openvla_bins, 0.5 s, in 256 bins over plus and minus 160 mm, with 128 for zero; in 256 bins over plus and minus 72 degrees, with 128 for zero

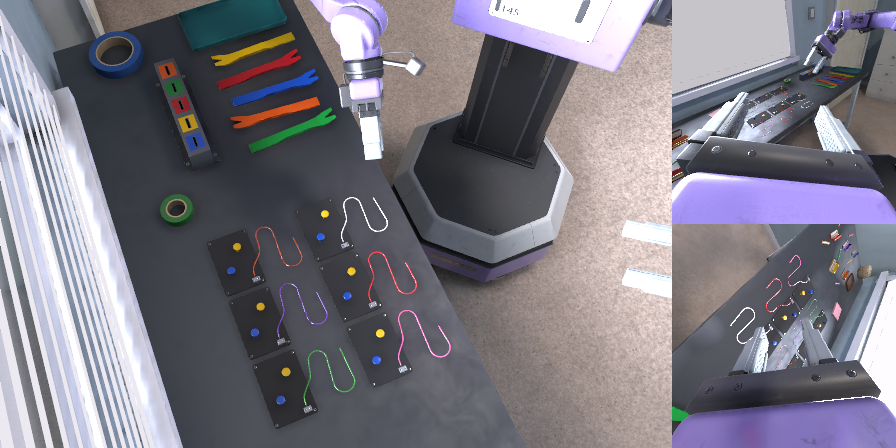R 66 -131 1224, 13 94 31, -10 32 -94, 49. L 444 43 1055, -96 -20 18, 27 -67 69, 94. Camera 1233, 0 -44 -90

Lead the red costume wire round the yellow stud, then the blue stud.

147 181 137 147 55 107 100 128 128 128 128 128 128 255
